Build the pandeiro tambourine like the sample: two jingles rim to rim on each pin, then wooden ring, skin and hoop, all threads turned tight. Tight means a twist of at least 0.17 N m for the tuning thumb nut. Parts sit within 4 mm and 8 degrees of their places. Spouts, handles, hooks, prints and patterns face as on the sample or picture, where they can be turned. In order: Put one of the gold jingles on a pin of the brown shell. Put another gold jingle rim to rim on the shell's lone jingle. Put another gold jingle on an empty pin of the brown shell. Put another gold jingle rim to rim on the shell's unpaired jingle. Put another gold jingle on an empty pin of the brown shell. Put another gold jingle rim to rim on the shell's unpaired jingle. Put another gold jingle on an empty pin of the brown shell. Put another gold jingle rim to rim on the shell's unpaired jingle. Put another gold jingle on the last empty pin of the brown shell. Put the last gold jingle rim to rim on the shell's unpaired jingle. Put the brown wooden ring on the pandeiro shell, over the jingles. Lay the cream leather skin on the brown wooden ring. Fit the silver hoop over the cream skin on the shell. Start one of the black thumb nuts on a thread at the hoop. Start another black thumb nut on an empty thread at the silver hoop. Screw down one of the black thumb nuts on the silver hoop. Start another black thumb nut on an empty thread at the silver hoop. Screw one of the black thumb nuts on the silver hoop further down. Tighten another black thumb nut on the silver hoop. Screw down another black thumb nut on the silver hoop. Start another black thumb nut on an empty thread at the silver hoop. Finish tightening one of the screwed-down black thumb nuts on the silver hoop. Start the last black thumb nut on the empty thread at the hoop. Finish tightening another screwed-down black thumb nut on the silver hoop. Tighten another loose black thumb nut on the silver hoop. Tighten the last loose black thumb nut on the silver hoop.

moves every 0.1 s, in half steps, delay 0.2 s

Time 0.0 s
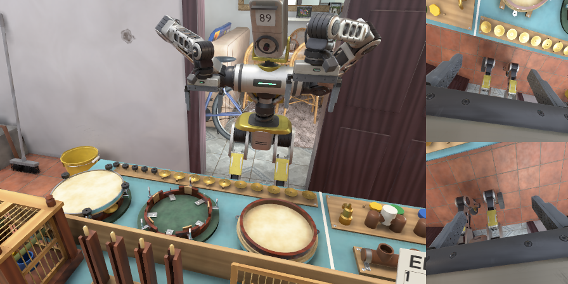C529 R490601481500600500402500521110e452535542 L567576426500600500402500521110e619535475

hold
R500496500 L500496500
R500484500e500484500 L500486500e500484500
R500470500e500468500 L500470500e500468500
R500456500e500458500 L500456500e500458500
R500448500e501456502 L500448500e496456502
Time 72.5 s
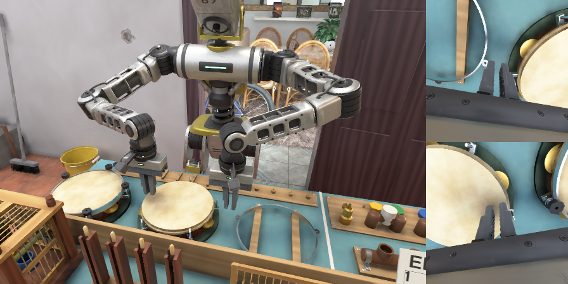C529 R455634402501600500403501524009e403584452 L514634387500600500403500523010e581560406

R602500472 L610500470
R604500472498500499505 L610500470500500500514
R604500470 L610500468
R602500470500500500504 L608502469
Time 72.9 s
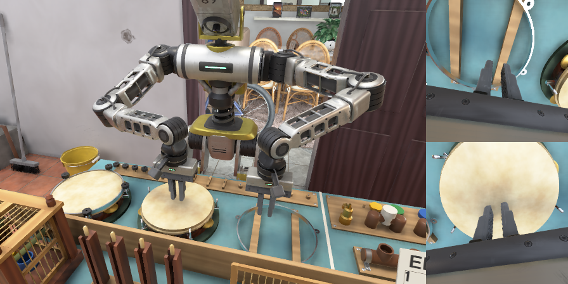C529 R476634396500600501403500524015e420584441 L537634381500600500403500523018e598559414

R602500470e607490475 L606506469
R602500472e610490485 L598512473
R598506473 L566524484
R588514474 L529532493500500498500
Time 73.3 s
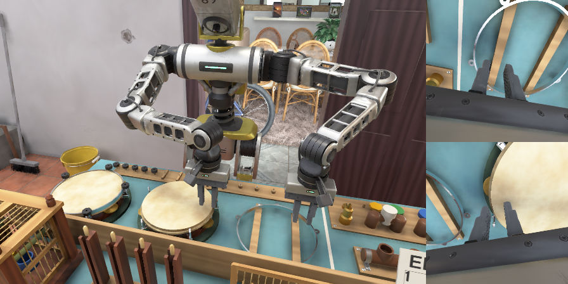C529 R498634389500600501403500524024e442582434 L560635374499600500403499523024e610559423

R555524482 L505522497
R523530492
R503522497 L498500500
hold
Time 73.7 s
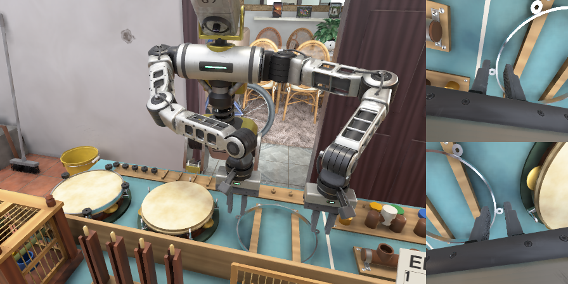C529 R516637385500600501403500524024e463579433 L569640372500600500403500523024e612561425

hold
hold
R500510500 L500510500
R500522500 L500520500
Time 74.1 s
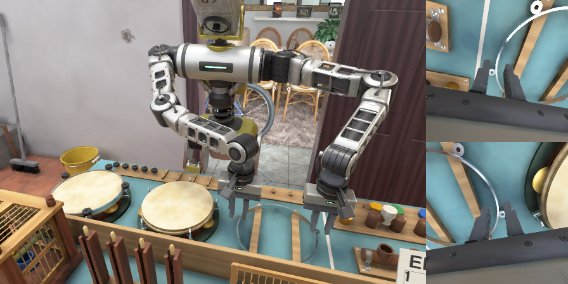C529 R517640384500600500403500524024e464580434 L569640372500600500403500523024e612561425

R500532502 L500530500
R500534502 L498534500
R500528500 L500528502
R500518498 L500518500
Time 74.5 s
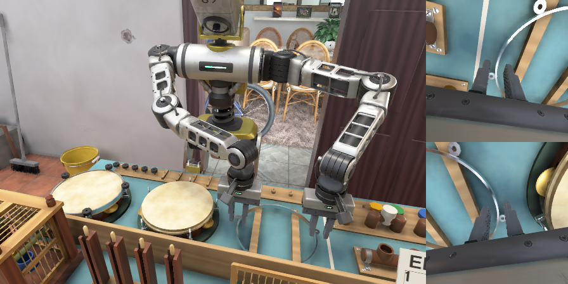C529 R517644385500600500403500524024e465582434 L569644372500600500403500523024e611562424

R502508500 L500508500
hold
L500500500
R500500500500500500476 L500500500500500500476
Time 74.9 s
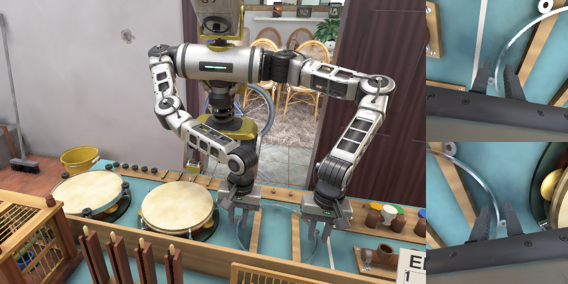C529 R517648384500600500403500524024e467583435 L569648372500600500403500523024e610563423

hold
hold
hold
R498498500
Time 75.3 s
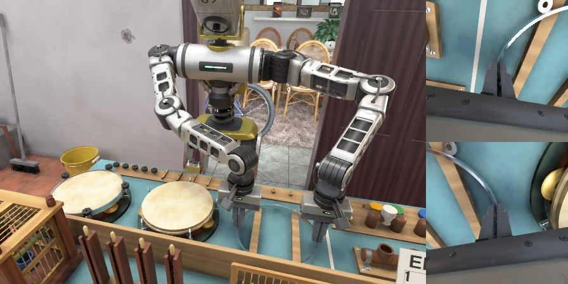C529 R517648384500600500403500524003e467583435 L569648372500600500403500523003e610563423

R498492500 L500492500
R498482500 L500482500
R498468500 L500468500
R494454501 L496456501e505480503
R475442506 L477442506e502474500
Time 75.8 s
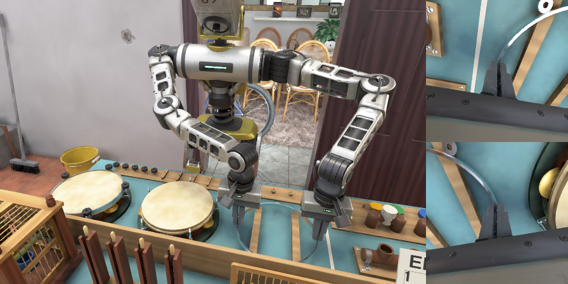C529 R517645385500600500403500524003e466583435 L569645372500600500403500523003e611563424

R453436512 L456436513
R426454518 L429452520
R407476525e394516506 L409476525
R398494530 L400494527
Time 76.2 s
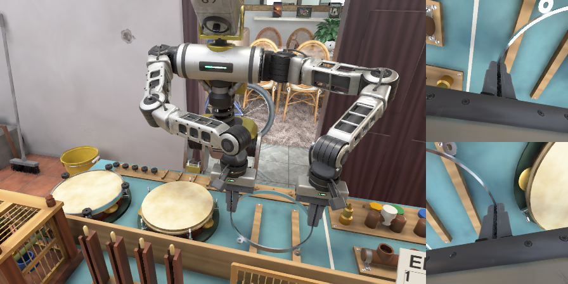C529 R511633386500600500403500524003e457580432 L562633374500600500403500523003e611558424

R398500530 L400498527
R398502530 L400502529
R398502528 L400502529e438498460
R398500528 L400502529e430498460
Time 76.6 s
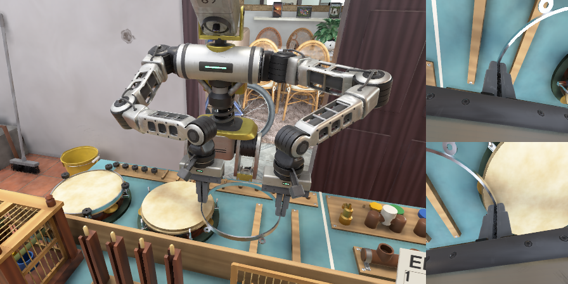C529 R490632392501600500403501524003e434583435 L541632379500600500403500523003e602558416

R398500530 L400500527e427500463
R398502530 L400502527e421502466
R400502527 L402500527
R407500525 L409502525
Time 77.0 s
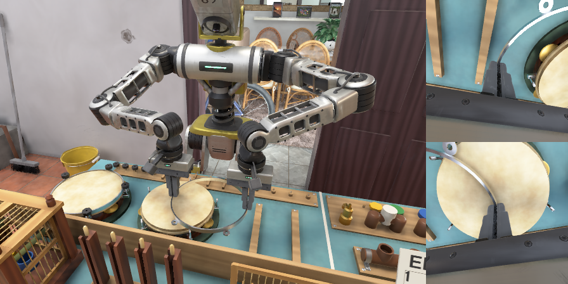C529 R468632398501600500403501524003e415584443 L520632386500600500403500523003e588558408

R421502522 L423502521
R444504516 L446506516
R466506511 L468508510
R484506504 L486508503
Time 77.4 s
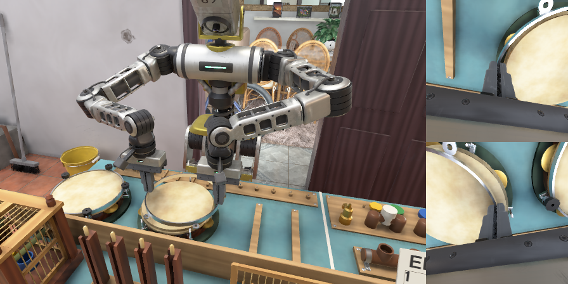C529 R450632403501600500403501524003e401582454 L502632391500600500403500523003e572559403

hold
hold
hold
R500508500 L502510500
R500516498 L502518500
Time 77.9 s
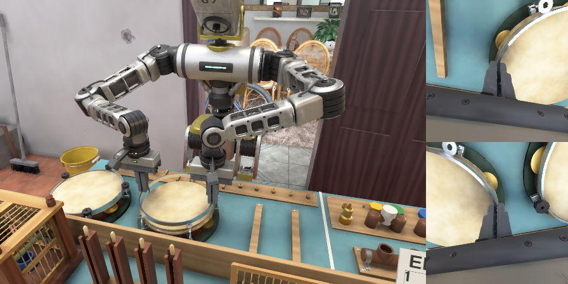C529 R447633404500600500403500524003e398582457 L499633391500600500403500523003e568560403

R500522498 L502522500
R500520498500498500500 L502522500
R500520500 L502520500
R502516500 L504518499
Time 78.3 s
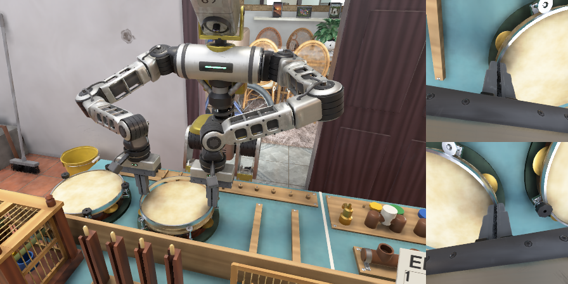C529 R447636404500600500403500524003e398583457 L499636392500600500403500523003e567561403

R502510500
R500504500500500500513 L502506500500500500513
L502502500
hold
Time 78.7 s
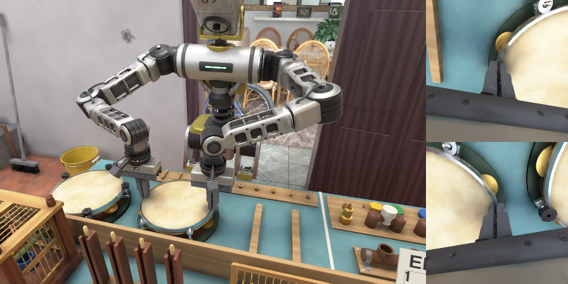C529 R447639404501600500403501523004e398584457 L499639392500600500403500523004e567563403

hold
hold
hold
R501488498 L500488500
R501474504500506500500 L504472499
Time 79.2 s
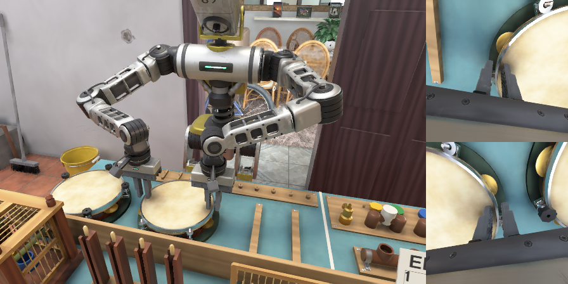C529 R447639404501600500403501523016e398584458 L499639392500600500403500523016e567563403

R500464525500532500500 L522454499
R497466552500564500507e477504531 L547448499500500500506
R494478582500588502500 L578464499
R492492601500602502512 L602484497500500500511
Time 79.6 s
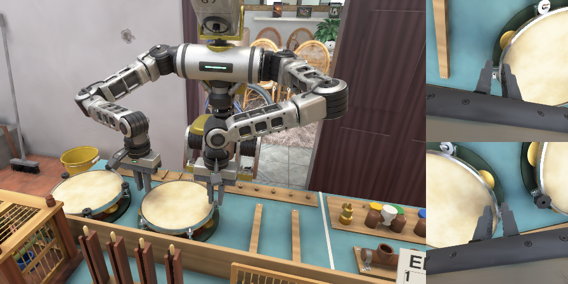C529 R447633407501600500408501538016e397583458 L502632391500600500403500523016e570560403

R494500607502610500500 L613498497
R494500609502612500506 L614500496500500500506
R492502609502612500500 L615500498e592490553
R491508605500610500500 L613500499
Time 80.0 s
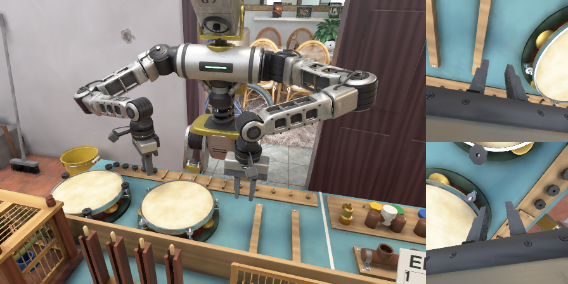C529 R446632428500600500458500591035e390586470 L524629391500600500403500523034e589557409

R493532588500608500500 L611500497
R496554567502600500500 L604502497
R500556539502572500500 L581502496
R500542515500540500500 L553500499501500498503
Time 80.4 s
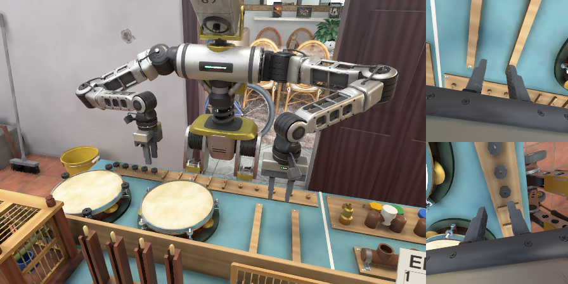C529 R444636449500600499535501594035e384587487 L548629390499600499403499523034e608556421

R499522502500518500500 L524500498
L508500498
R500502498
hold
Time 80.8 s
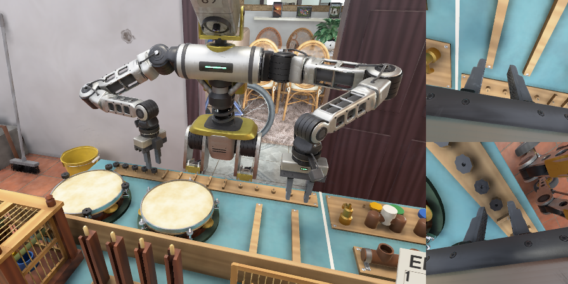C529 R444643452500600500559500580035e384589493 L558629390500600500403500523037e616557429

hold
hold
R500506500
R502514500
R502522500
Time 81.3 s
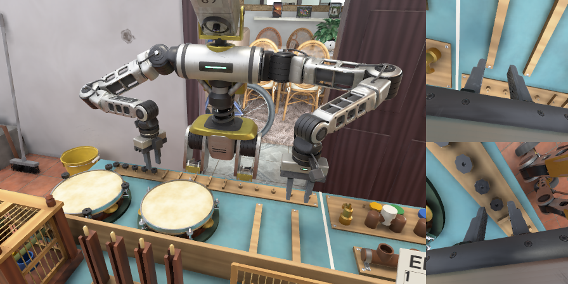C529 R444644452500600500559500581035e384589493 L558629390500600500403500523037e616557429

R500526500
R500522500
R500514500
hold
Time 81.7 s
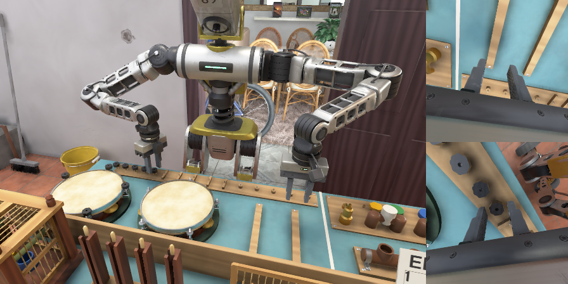C529 R444648452500600500559500581035e385591493 L558629390500600500403500523037e616557429

R500502500500500500465
hold
hold
hold
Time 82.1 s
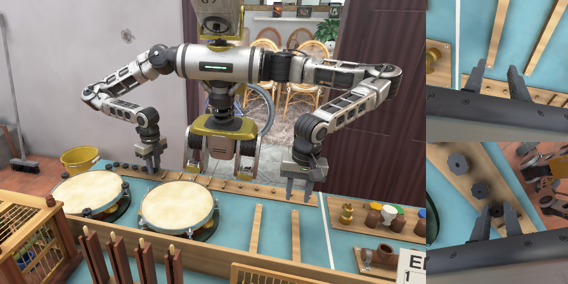C529 R444649452500600500559500581022e385591493 L558629390500600500403500523037e616557429

R500498500
R500486500
R500470498500496500500
R504446491500470500500
R514426480500440500500
R531424459500412500500 L500500500
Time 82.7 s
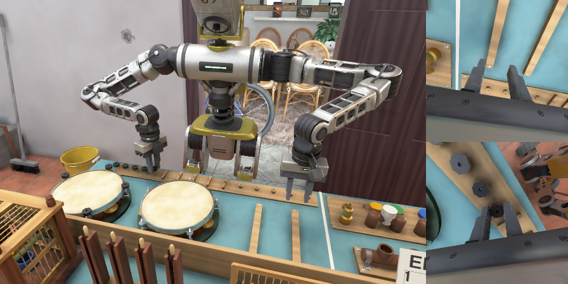C529 R444646452500600500558500581022e384591493 L558629390500600500403500523037e616557429

R548434443500392500500
R565456432500382500500e547488381
R579478427500382500500e555482381
R584492425500382500500
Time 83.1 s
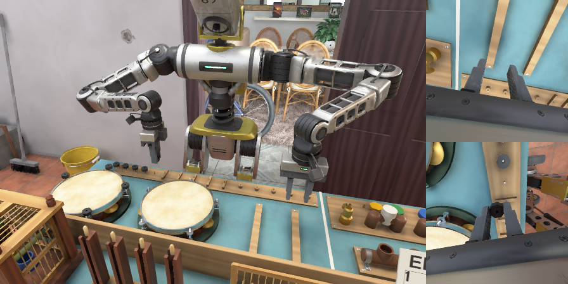C529 R450631444500600500503500600022e387589478 L558629390500600500403500523037e616557429

R587498427500382500500
R587500429500382498500
R587500429500382498500
R587500429498380499500
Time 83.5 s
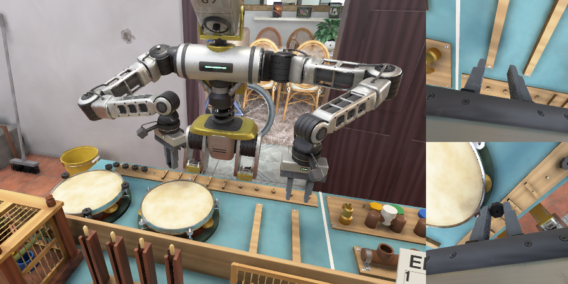C529 R467628428500600501425499567022e402586455 L558629390500600500403500523037e616557429

R587500429498380499500
R587500429500382498500
R583500430500388498500
R566502444498410499500
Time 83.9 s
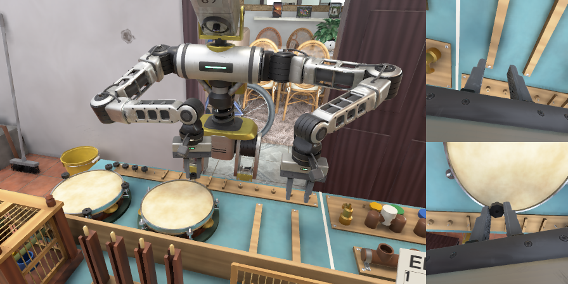C529 R486629413500600500401500486022e419580440 L558629390500600500403500523037e616557429

R548500461498436499500
R527500477500466498500
R513500486
hold
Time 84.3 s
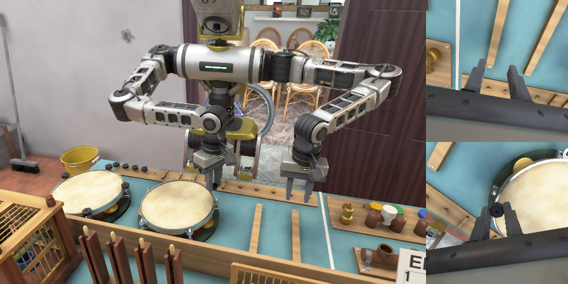C529 R501629402500600500431500428022e435575433 L558629390500600500403500523037e616557429

hold
R500500500
hold
R500502500
R500510500
R500518502
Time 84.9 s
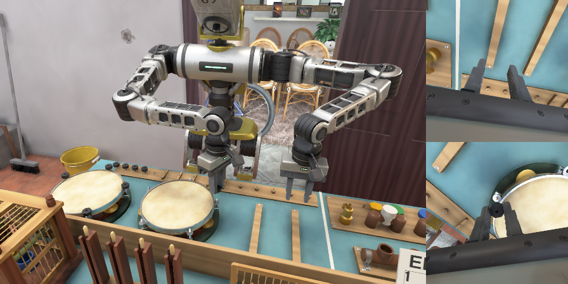C529 R502629400500600500435500424022e438575432 L558629390500600500403500523037e616557429

R499522502
R498524500
R500522500
R500518500
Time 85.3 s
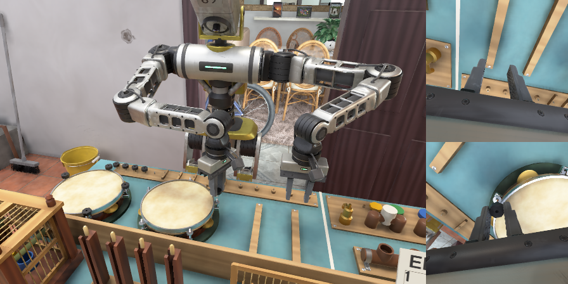C529 R502632400500600500435501424022e438576432 L558629390500600500403500523037e616557429

R500514500
R500514500e503514503
hold
R500502500500508500500
